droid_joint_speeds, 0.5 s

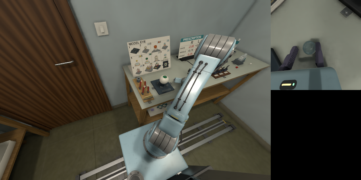R joints 54 37 -5 122 -33 -40 -148, 415 -435 17, 66 -38 -65, -51 -86 0, 52. Torso joints 460. Base. Camera 11 158 602, 59 -22 -78, -35 -94 0

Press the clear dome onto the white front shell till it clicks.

[0.00, 0.00, 0.00, 0.00, 0.00, 0.00, 0.00, 0.64, 0.000, 0.000, 0.000, 0.000]
